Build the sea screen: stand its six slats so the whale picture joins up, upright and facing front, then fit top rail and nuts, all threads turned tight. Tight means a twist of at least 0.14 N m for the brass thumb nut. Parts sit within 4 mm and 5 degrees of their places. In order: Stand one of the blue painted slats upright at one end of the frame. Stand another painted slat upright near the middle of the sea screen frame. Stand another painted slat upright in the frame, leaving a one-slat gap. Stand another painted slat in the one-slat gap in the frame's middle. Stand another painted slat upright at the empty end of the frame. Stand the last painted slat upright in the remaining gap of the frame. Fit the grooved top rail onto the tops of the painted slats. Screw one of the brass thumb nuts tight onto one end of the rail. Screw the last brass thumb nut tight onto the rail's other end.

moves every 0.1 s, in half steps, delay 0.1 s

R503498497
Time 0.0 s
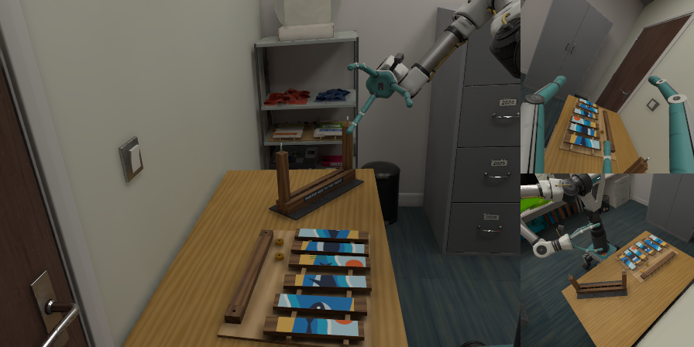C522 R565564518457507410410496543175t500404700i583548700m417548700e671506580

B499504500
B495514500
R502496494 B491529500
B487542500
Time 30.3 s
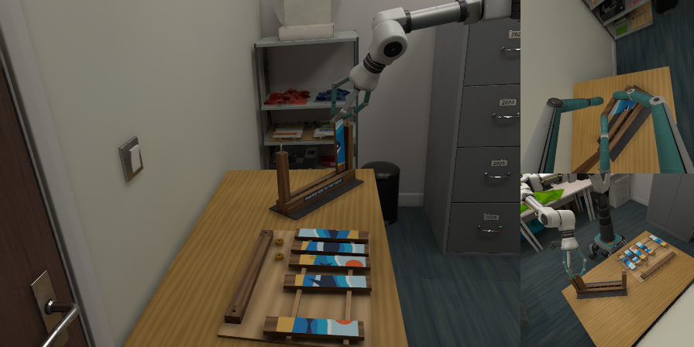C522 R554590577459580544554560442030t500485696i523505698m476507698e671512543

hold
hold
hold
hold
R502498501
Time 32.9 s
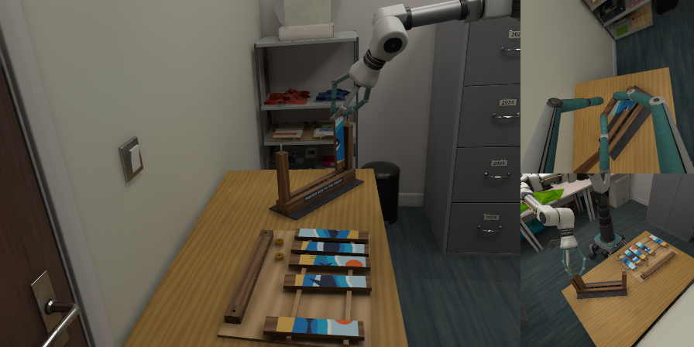C522 R554587577459580544554560442030t500485696i522506698m475506699e672511543

hold
hold
hold
hold
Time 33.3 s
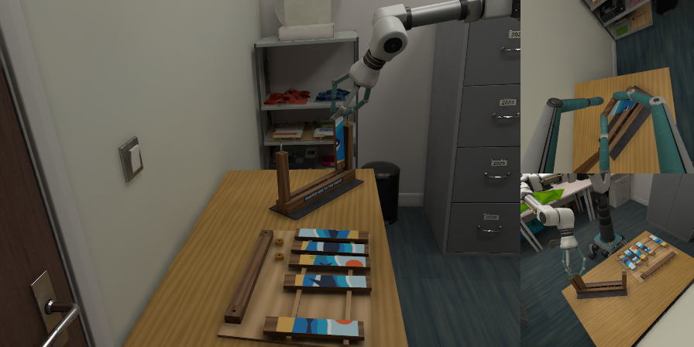C522 R554587577459580544554560442030t500485696i522506698m475506699e672511543

hold
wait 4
R503498497
R503500497499500502500
R506502496
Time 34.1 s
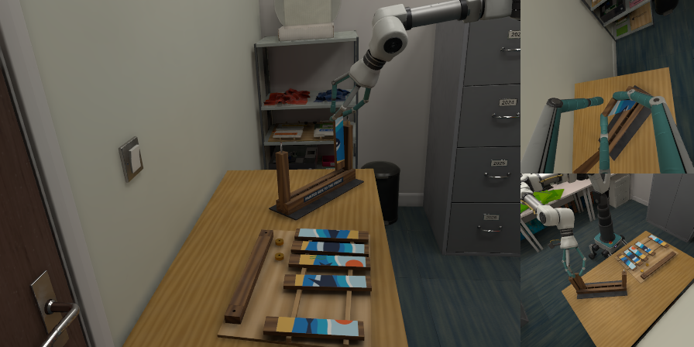C522 R554587577458580544554560442030t500485696i522506698m475506699e672511543

R506504496
R506506496499500502500
R503508497
R503510497
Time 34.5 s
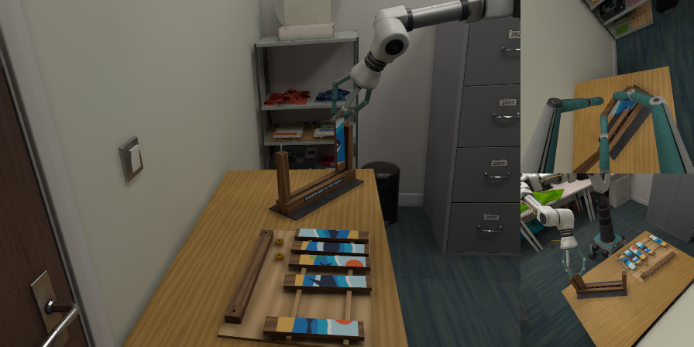C522 R554589577458579544554561441030t500485696i522506698m475506699e673511543

R503512497
R501512496
R503510499
hold
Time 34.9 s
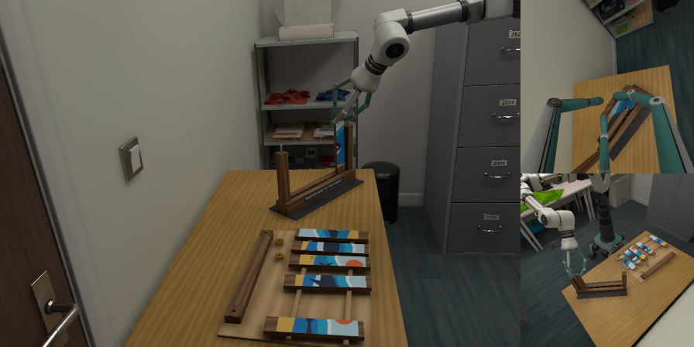C522 R554591577458579544553561441030t500485696i522506698m475506699e672511543

R503500499
hold
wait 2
R507502494
R511508487499498502500
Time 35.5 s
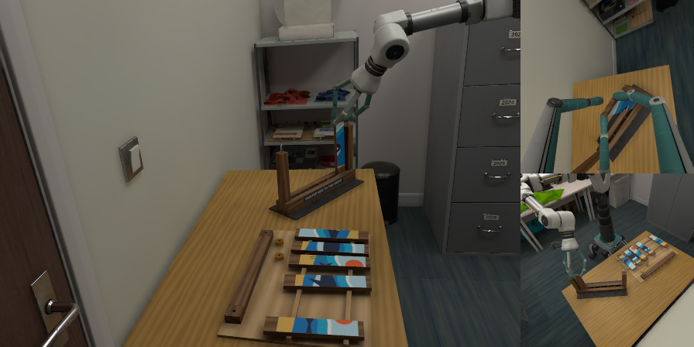C522 R554591577458579544553561441030t500485696i522506698m475506699e672511543

R514512486
R512514485
R509512488e502510501
R505510491i486498496m516497495e497512501
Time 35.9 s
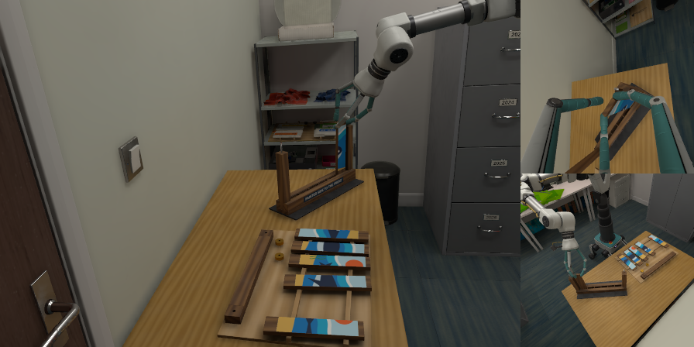C522 R556594575457579543553561441030t500485696i522506698m475506699e673510543

R502506494t500495501i491501498m511500497e497508501
R501504496t500486503i501507501m501505500
Rt500481503i508511501m494509501
R503500497t500486502i509512502m493510501
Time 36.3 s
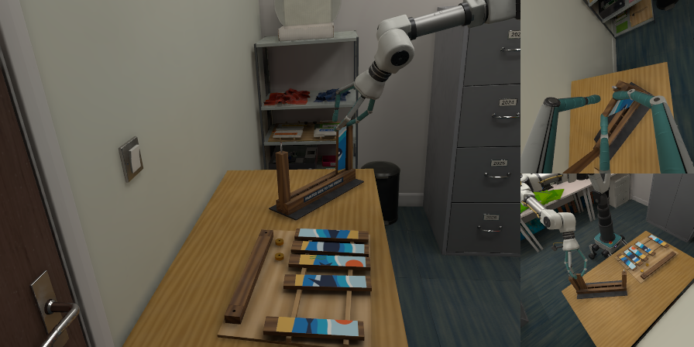C522 R556595575456579543553561442039t500474698i523506698m474509699e674512543

Ri510513502m495509501
R508496496i511515503m498504500
R510492495i512517503m500501500
R512490492i512518503
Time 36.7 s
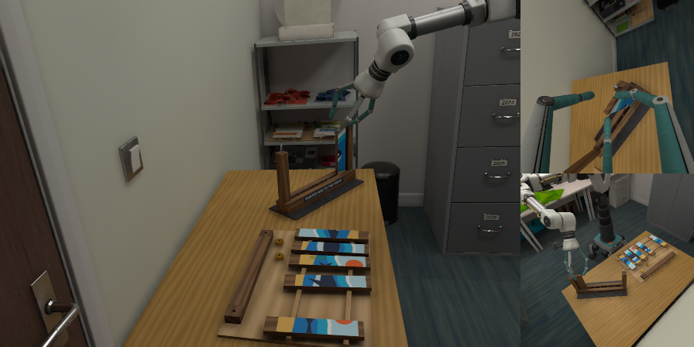C522 R556594574456579543553561442054t500465699i526510697m469519699e674511543

Ri512518503
Ri512517502
Ri512514502
R503500499i503501500
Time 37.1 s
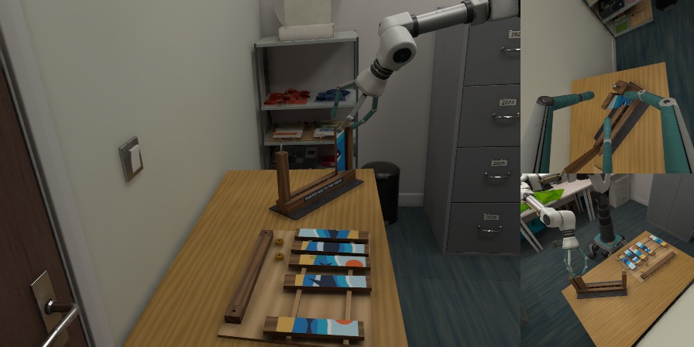C522 R557593573457579543553561442066t500465699i537527700m469519699e675511543

Ri494491499
Ri493490499
Ri495493499
Ri497497500
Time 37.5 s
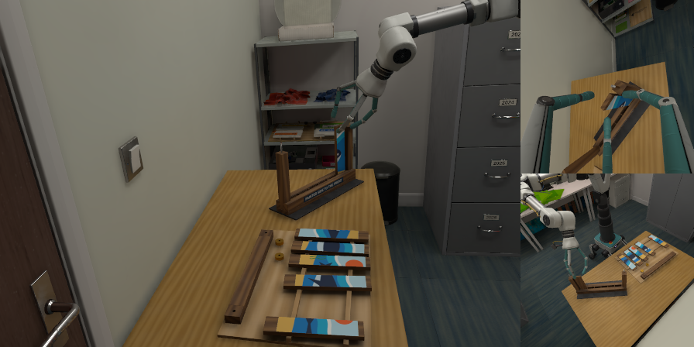C522 R557594574457579543553561441061t500465699i533520699m469519699e675511543

hold
Ri498498500
R501496496
R508494490i498497500
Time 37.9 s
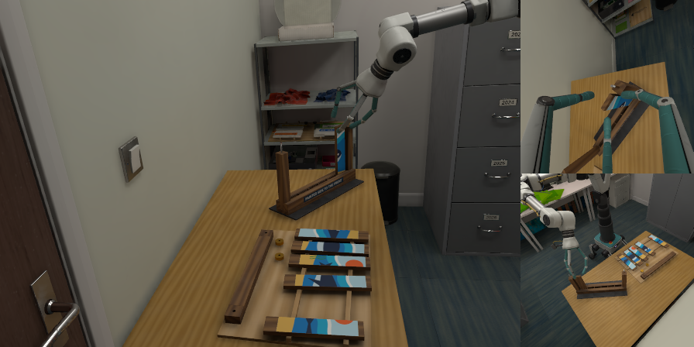C522 R557594574457579543553561441060t500465699i532519699m469519699e675511542

R513492481
R518490462501498498500
R522492442499494497500i500501500
R517500415499490497500i501501500
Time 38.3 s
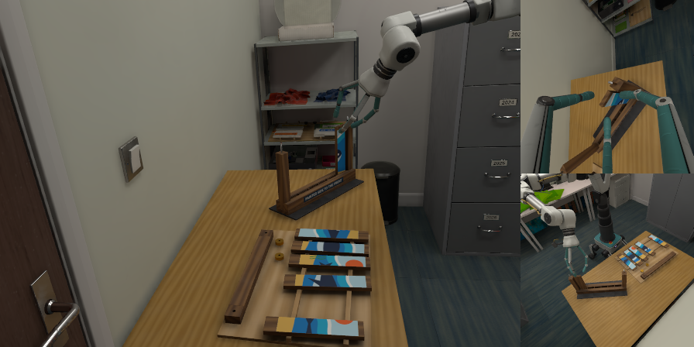C522 R559593570457579543554561442058t500465699i530517699m469519699e676510542

R510510393498488495500
R498522373498484495500
R487530363496482492500
R484534360496480492500
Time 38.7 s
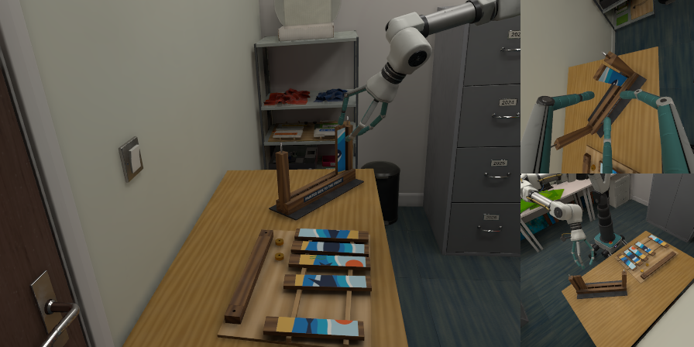C522 R560595553456581539559559445059t500465699i531518699m469519699e676510542

R482534359496478492500
R482534359498478495500
R481534361498480495500
R481534361498480495500
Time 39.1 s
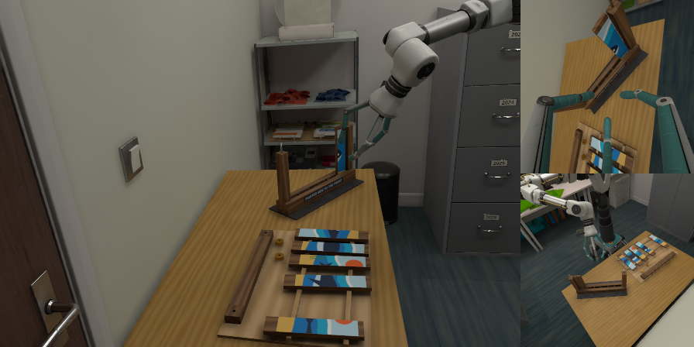C522 R557601531455583532567556452059t500465699i531518699m469519699e668513543

R481534361496480492500
R481534361496480492500
R481534361496480492500
R479534360498478493500
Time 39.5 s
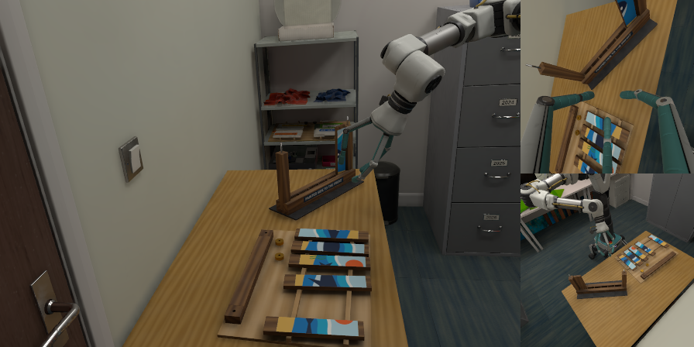C522 R553607509455585526574552458059t500465699i531518699m469519699e655520544

R481534361498478495500e401552478
R481534361498478495500
R481534361498480495500
R481534361496480492500
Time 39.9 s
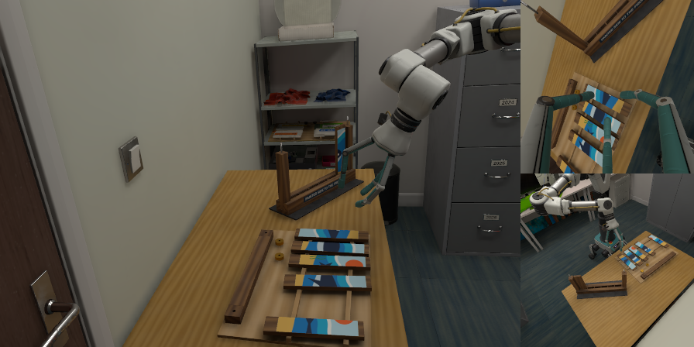C522 R550613487455587520581549467059t500465699i531518699m469519699e639529541

R479534360496480492500
R479534360496480492500e397554445
R480536358498478495500e400552437
R479536360498478495500e404550432
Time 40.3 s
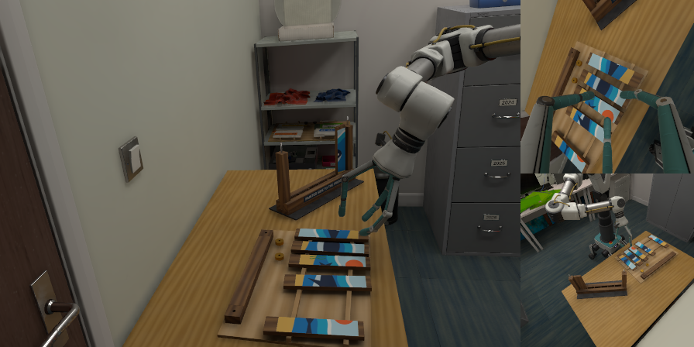C522 R547619464457589513586545475059t500465699i531518699m469519699e621539533

R481538367498480495500e413550429
R485538386498484495500e429544437
R489538409498486495500
R493532438
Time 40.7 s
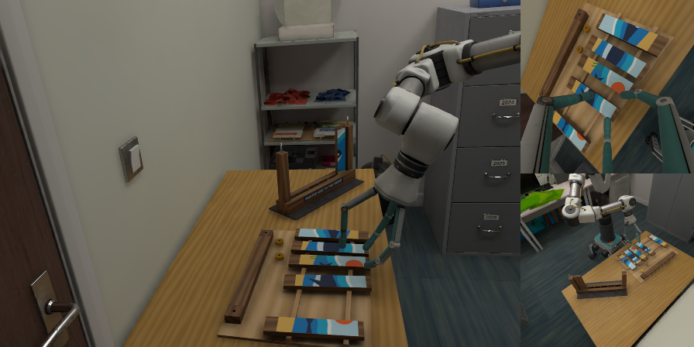C522 R543626444459591508589542484059t500465699i531518699m469519699e606547522

R496524464
R500514483
hold
hold
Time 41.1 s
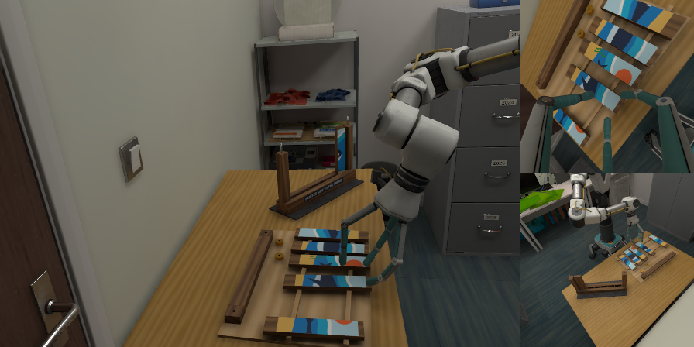C522 R543630438459591506590541486059t500465699i531518699m469519699e601550517

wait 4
R503500499
hold
hold
hold
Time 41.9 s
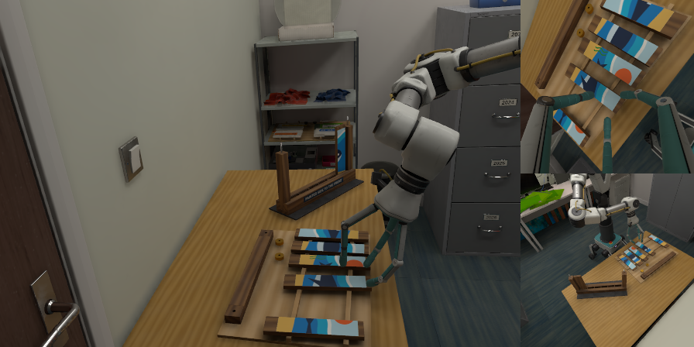C522 R543630438459591506590541486059t500465699i531518699m469519699e601551517

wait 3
R501502498
R501508498
R503518499
R503526499500498500500
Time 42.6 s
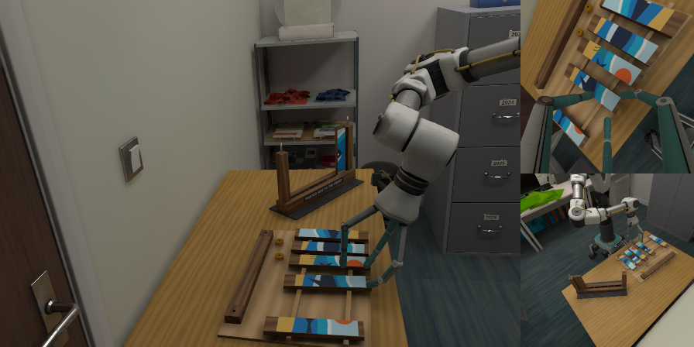C522 R543631438459591506590541486059t500465699i531518699m469519699e601551516

R503528499
R501528498
R501522498
R501516498
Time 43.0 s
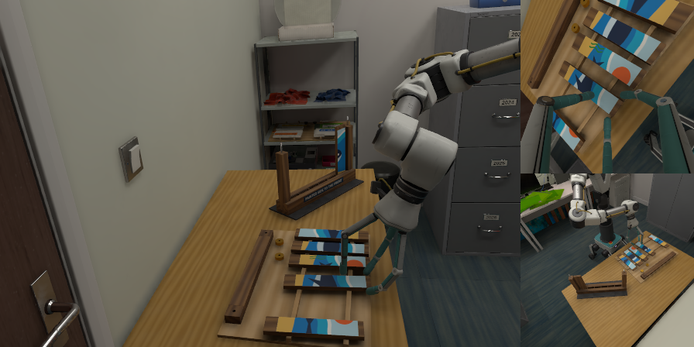C522 R543636438460591506590541487059t500465699i531518699m469519699e602553516

hold
hold
hold
Rt500502500i498499500m502498500
Rt500508500i493496500m507496500
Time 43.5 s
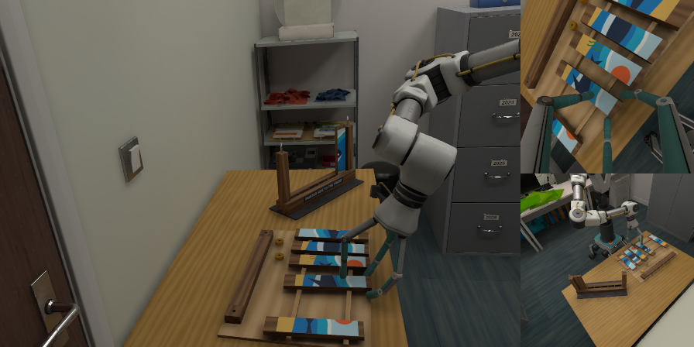C522 R543638438459591506590541487059t500465699i531518699m469518699e602554516

Rt500511500i490494500m510494500
Rt500511500i490494500m510494500
Rt500501500i499500500m501499500
Rt500501499i494498498m506498498
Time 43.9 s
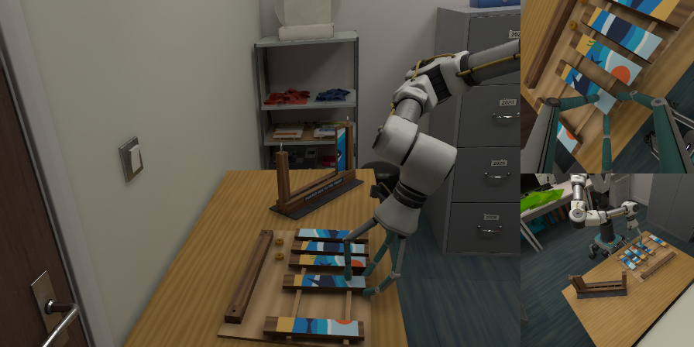C522 R543638438459591506590541487039t500477699i524512700m475513700e602554516

Rt500505498i488495496m512495496
Rt500511497i482491494m518491494
hold
hold
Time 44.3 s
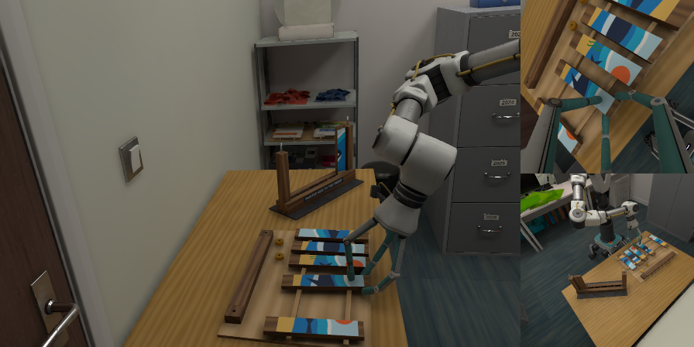C522 R543638438459591506590541487032t500484697i523508699m476509698e602554516

Rt500501499
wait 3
R503496499
R501490498
R499478497
R496464499501500498500
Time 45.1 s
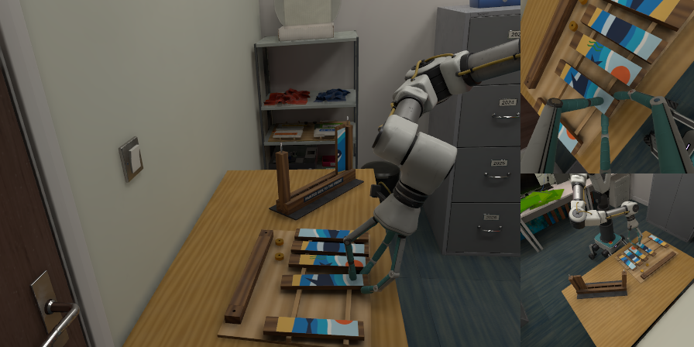C522 R543637438459591506590541487030t500485695i523507698m476508698e602554516

R487442500500500494500
R480422501498502489500
R466404505497502484500
R453392506497500480500e472446496
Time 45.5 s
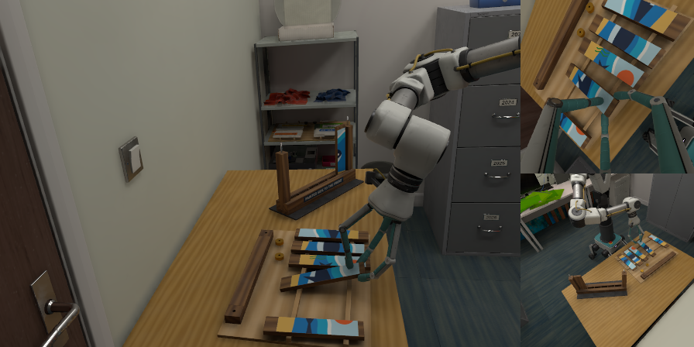C522 R540628438463593506592538486030t500485695i523507698m476508698e601551516

R438388507496500475500
R422386509495500473500
R410394511495500475500
R402400511496500477500
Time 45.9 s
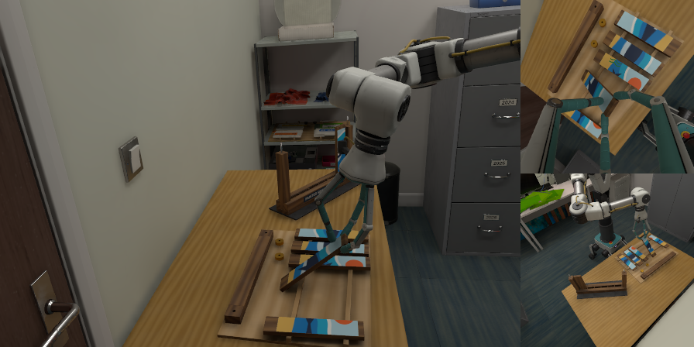C522 R531612440476597504596525485030t500485695i523507698m476508698e595543514

R403410513498498482500
R407414515
R424420521500492494500
R441424532499484497500
